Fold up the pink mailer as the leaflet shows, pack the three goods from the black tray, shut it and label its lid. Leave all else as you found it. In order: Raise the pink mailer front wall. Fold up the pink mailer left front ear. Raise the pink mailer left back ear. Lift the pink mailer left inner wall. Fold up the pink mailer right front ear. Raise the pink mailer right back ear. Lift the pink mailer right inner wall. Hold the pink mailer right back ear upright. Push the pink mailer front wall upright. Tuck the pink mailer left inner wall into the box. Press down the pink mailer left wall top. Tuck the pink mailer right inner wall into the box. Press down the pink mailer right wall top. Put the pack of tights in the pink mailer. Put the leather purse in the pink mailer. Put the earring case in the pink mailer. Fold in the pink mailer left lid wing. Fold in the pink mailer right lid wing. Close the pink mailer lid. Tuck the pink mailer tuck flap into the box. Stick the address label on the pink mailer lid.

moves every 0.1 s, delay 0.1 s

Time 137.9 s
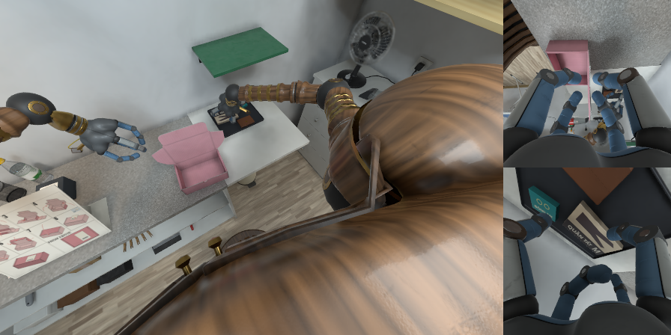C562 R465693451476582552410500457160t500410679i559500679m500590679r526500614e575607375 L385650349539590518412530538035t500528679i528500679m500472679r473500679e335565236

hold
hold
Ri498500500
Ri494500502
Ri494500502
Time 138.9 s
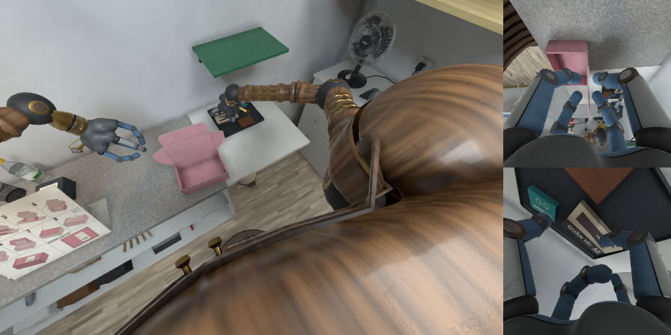C562 R465694450476582552410500457160t500410679i539500676m500590679r526500614e576607374 L385650348539590518412530538035t500528679i528500679m500472679r473500679e336565235

Ri487500494
Ri487500493
Ri487500493
Ri488500493
Ri490500495
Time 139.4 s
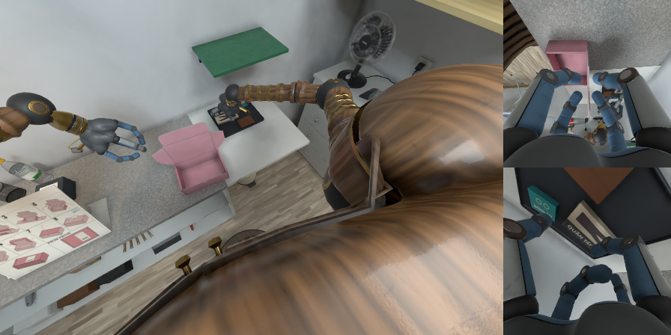C562 R465694450476582552410500457160t500410679i521500667m500590679r526500614e576607374 L385650348539590518412530538035t500528679i528500679m500472679r473500679e336565235

R500501500i491500495
R497512503i491500495
R494521507500499500500i491500495
R490518515i492500495
R487508521i492500495
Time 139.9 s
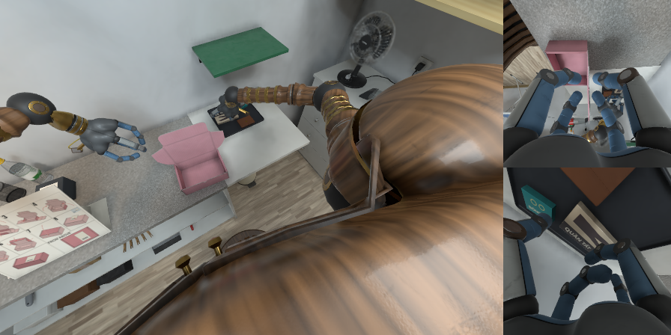C562 R464699452475582552410500457160t500410679i506500659m500590679r526500614e572609374 L385650348539590518412530538035t500528679i528500679m500472679r473500679e335565235

R491501514i492500495
Ri492500495
Ri492500495
Ri492500495
R501500499t500499500
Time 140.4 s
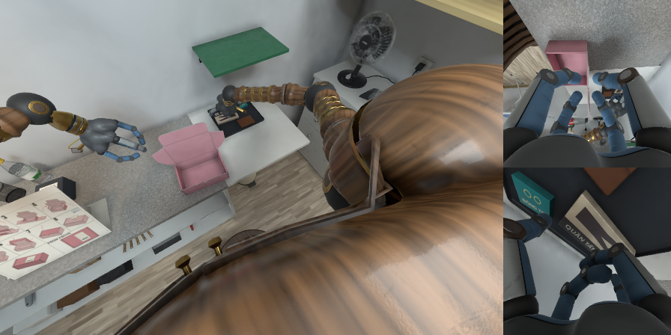C562 R460701458475582552410500457160t500410679i494500652m500590679r526500614e566610375 L385650348539590518412530538035t500528679i528500679m500472679r473500679e336565235

R501511498i494500495
R502520497500501501500i494500495e491511497
R502521497i494500495
R503515499i494500495
R505508500i494500494
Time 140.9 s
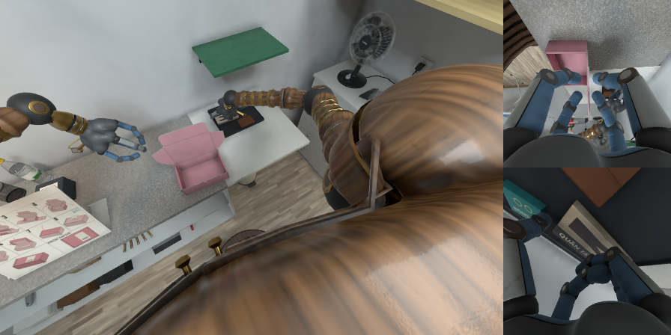C562 R461708458475582552410499457161t500409679i486500646m500590679r526500613e565614374 L385650348539590518412530538035t500528679i528500679m500472679r473500679e336565235

R507503501i494500493
R507501502r500500501
R506502502i494500493m500497501
R504503501m500495501
Rm500493502
